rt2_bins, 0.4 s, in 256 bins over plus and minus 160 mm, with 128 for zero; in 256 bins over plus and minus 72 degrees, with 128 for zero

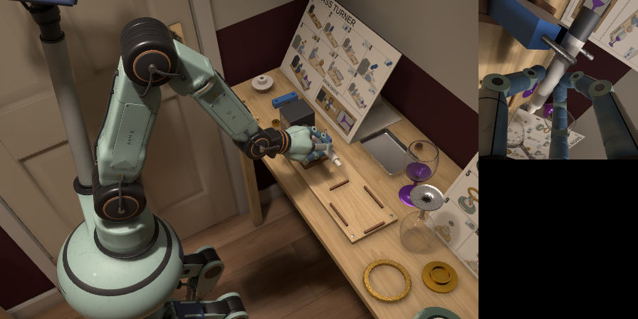R 497 -49 111, 82 2 -58, 58 0 82, 12, tips 0 -26 147, 7 6 147, -6 6 147. Base. Camera 30 -799 1101, 19 63 -75, 90 -42 -13

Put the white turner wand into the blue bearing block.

0 128 128 127 128 128 128 255 128 128 128 128 128 128 128 128 128 128 128 128
